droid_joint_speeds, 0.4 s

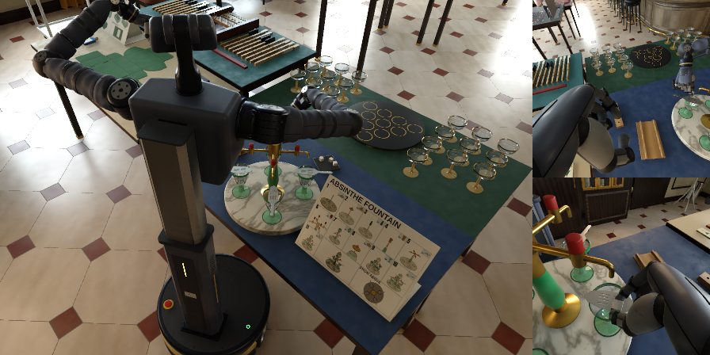R joints 64 46 -81 85 119 -84 -57, 416 -186 186, -49 -7 -87, -14 99 0, 4, tips 16 33 124, 16 59 126, 6 45 63, -10 43 56, -22 42 51. L joints 118 80 -90 107 127 -74 13, 430 281 522, -24 -44 -87, -88 48 0, 13, tips 17 -27 107, 18 -66 108, 6 -44 74, -10 -40 66, -22 -39 60. Torso joints 778. Base. Camera -813 -451 1193, 69 18 -70, 27 -96 2

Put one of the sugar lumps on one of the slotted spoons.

[-0.01, -0.05, -0.10, 0.13, -0.05, 0.05, -0.01, 1.00, -0.001, -0.009, 0.004, -0.002, 0.011, 0.003, 0.000, 0.000, 0.000, 0.000, 0.000, 0.000, 0.000, 0.000, 0.000, -0.01, 0.00, 0.00, -0.01, 0.00, 0.00, -0.01, 0.86, 0.000, 0.000, 0.000, 0.000, 0.000, 0.000, 0.000, 0.000, 0.000, 0.000, 0.000, 0.000, 0.000, 0.000, 0.000, 0.001, 0.000, 0.000, 0.000]
